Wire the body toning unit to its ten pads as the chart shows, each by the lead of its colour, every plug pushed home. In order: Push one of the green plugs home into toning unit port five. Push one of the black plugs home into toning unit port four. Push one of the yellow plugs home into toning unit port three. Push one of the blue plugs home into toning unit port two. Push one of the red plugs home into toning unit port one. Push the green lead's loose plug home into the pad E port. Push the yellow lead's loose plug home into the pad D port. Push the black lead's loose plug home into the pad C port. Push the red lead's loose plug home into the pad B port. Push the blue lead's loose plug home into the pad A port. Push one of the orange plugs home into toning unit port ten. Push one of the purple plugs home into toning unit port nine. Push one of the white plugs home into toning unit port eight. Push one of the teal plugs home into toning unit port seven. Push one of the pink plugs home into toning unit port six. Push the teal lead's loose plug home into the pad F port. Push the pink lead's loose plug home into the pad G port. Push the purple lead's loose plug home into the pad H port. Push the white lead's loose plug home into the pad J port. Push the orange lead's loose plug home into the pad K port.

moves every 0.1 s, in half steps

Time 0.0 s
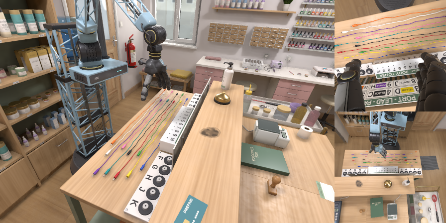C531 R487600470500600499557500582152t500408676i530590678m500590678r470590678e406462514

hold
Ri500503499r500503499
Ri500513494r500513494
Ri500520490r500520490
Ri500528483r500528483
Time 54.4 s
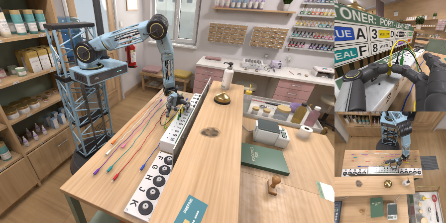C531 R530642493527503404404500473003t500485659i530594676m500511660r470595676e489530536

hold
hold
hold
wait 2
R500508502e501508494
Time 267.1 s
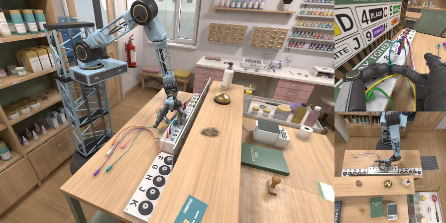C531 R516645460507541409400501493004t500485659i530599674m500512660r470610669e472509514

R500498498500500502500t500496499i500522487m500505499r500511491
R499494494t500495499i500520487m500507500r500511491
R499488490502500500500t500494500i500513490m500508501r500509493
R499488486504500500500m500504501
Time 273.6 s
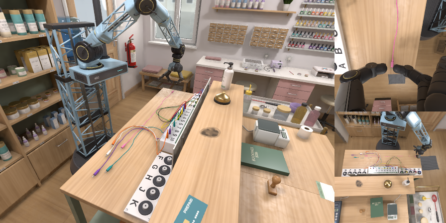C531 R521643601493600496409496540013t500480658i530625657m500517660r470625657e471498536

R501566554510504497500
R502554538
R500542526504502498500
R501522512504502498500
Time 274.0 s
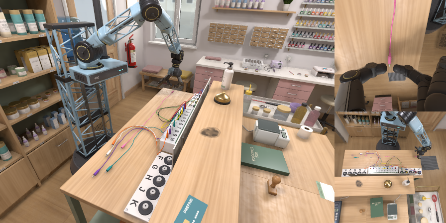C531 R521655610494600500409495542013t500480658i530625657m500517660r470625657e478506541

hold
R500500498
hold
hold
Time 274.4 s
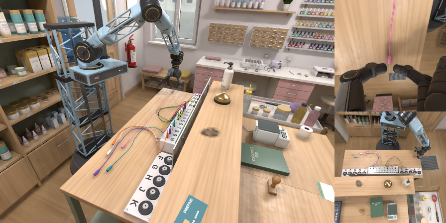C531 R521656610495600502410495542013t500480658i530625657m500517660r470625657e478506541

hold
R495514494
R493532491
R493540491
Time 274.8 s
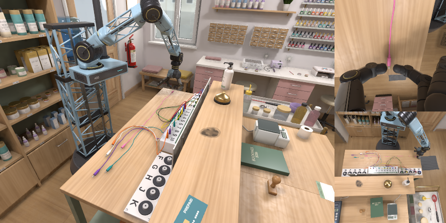C531 R520658610495600501409495542013t500480658i530625657m500517660r470625657e479508542

R495536494502500500500
R498528496
R500520498
R500510500
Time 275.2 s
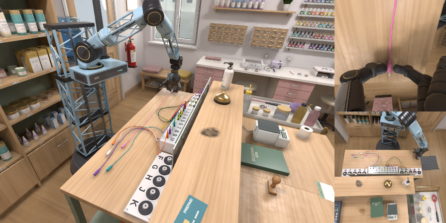C531 R520665609495600502409494542013t500480658i530625657m500517660r470625657e481511542

hold
hold
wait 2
R500502500
R500504500
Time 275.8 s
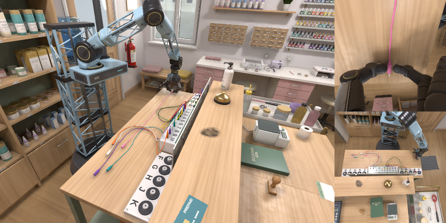C531 R520666609495600502409494542013t500480658i530625657m500517660r470625657e481511542

R498506500
R498504500
R500502500
R500502500
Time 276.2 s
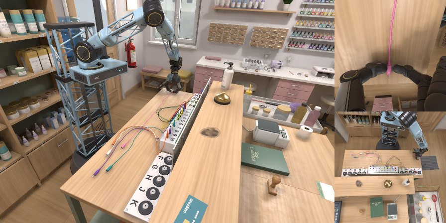C531 R520667609495600502410494542013t500480658i530625657m500517660r470625657e482512542

Rt500504500m500497500
Rt500505500m500495500
Rt500505500m500495500
R500500498t500504500m500495500
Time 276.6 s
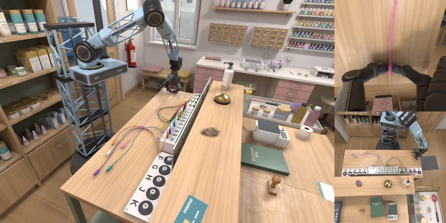C531 R520667609495600502410494542006t500484658i530625657m500514660r470625657e482512542

Rt500500499m500498499r500499501
Rt500501498i500498502m500495497r500496504
R500502500i500496503r500493506
Rt500503498i500495504m500495497
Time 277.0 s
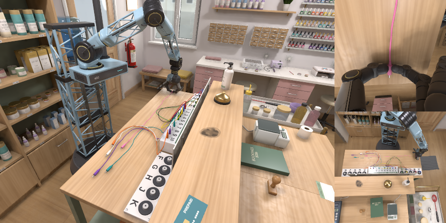C531 R520667609495600502409494542005t500484657i530622659m500512660r470622660e482512542

Rt500503499i500496503m500495498
Ri500494505r500496503
Ri500494505r500496503
R500502500r500496503
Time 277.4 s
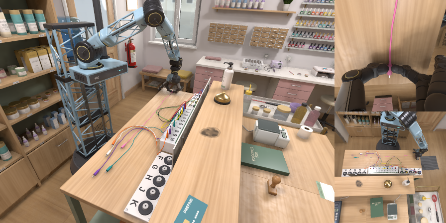C531 R520667609495600502409494542005t500484657i530617663m500512660r470617664e482512542

Ri500499501r500497502
hold
Ri500502498
Ri500503498
hold
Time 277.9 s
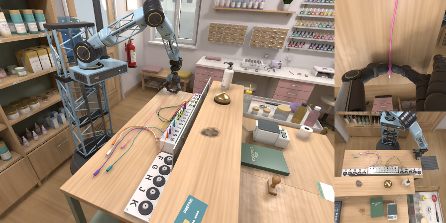C531 R520667609495600502409494542005t500484657i530616664m500512660r470613666e482512542

Ri500499501
Ri500499501
R500494500i500500499
R500482498
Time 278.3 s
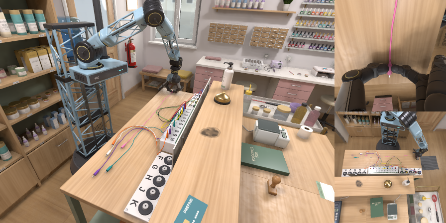C531 R520667609495600502409494542004t500484657i530616664m500512660r470613666e482512542

R503460488498500500500
R509432471496498500500t500504498m500495497r500499501
R519410450494498503500i500504497m500494497r500497502
R525402429490496505500i500503498m500493496r500496503
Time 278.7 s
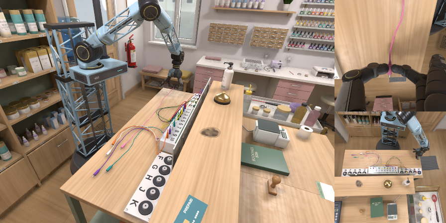C531 R522652601494600499409495541004t500484658i530613667m500512660r470611668e476504538

R526404413488494505500
R519412400484494505500t500505497i500501499m500491495r500496503
R507428387480494506500t500506497i500499501
R497444380477492508500
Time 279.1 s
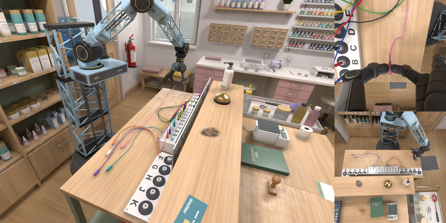C531 R525635580492599487407497537004t500485658i530614666m500512660r470607671e466494530

R488462373473492509500t500507497i500496503m500489494r500498501
R480476369471492507500
R473486368469490507500t500508496m500487493r500497501
R472492368469490507500i500498502r500496502e481484492
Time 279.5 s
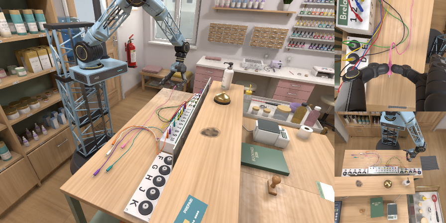C531 R521630552489594468405499531004t500485658i530610669m500512660r470604672e459488527

R470496368469490507500i500498501r500495503
R469498366469490507500r500494503
R467498366469490507500
R468496368469492507500
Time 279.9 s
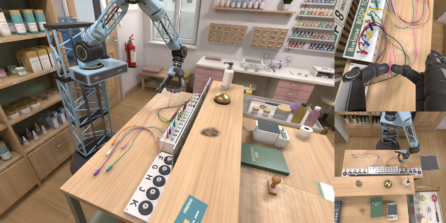C531 R515629524487585448403501524004t500485658i530604673m500512660r470598675e456485525

R468496368469492507500r500497501e495498490
R468496368469490507500e497502488
R467498366469490507500e501506488
R469498366468490505500e503510488
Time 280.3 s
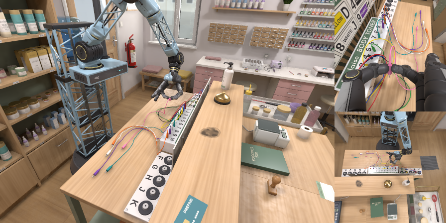C531 R509628497488571431402500518004t500485658i530603673m500512660r470595676e454485523

R474500370466488505500e511516487
R480504373466488505500e519524486
R495508388466486505500e529534487
R513514404468484503500
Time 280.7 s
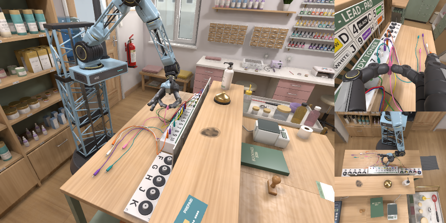C531 R506628474491556418401500511004t500485658i530603673m500512660r470595676e457489519

R531522429472484501500
R544530452476486500500
R548532473482490500500
R543532488
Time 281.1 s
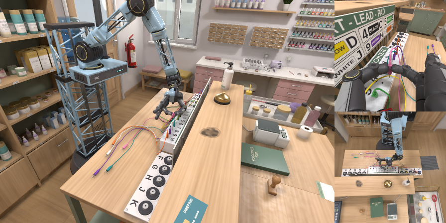C531 R514633463498542409400500502004t500485658i530603673m500512660r470595676e467500519

R532526495496496498500
R522520500
R514512503
hold
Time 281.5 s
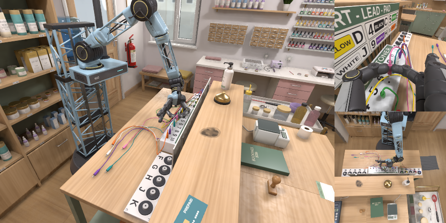C531 R520637462500540409400501500004t500485658i530603673m500512660r470595676e471505519

hold
R498500500
hold
hold
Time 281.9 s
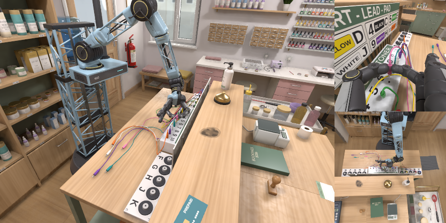C531 R520637462500541409400501500004t500485658i530603673m500512660r470595676e471505519

hold
hold
hold
hold
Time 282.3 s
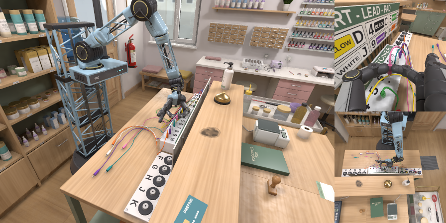C531 R520637462500541409400501500004t500485658i530603673m500512660r470595676e471505519

hold
hold
hold
hold
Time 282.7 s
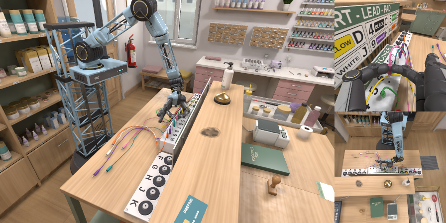C531 R520637462500541409400501500004t500485658i530603673m500512660r470595676e471505519

hold
hold
hold
hold
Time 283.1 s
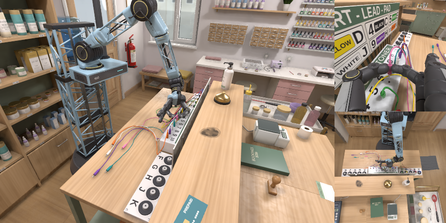C531 R520637462500541409400501500004t500485658i530603673m500512660r470595676e471505519

hold
hold
R499500508500500502500e500502496
R497500514
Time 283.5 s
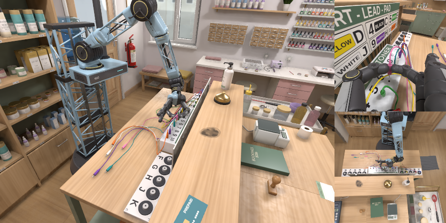C531 R519637463500541409400500500004t500485658i530603673m500512660r470595676e471505519

R497506514
R497510510
R498514504
R500514500
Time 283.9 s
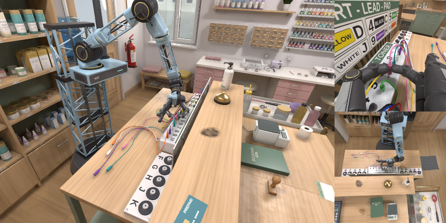C531 R519639465500541409400500500004t500485658i530603673m500512660r470595676e472507519

R500514498
R502512496
R501506494
R501502492
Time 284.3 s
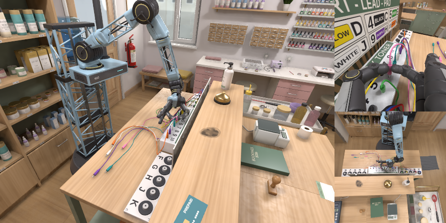C531 R519641464500541409400500500004t500485658i530603673m500512660r470595676e473508519

R501502494
R502504496
R500506500
R498506502
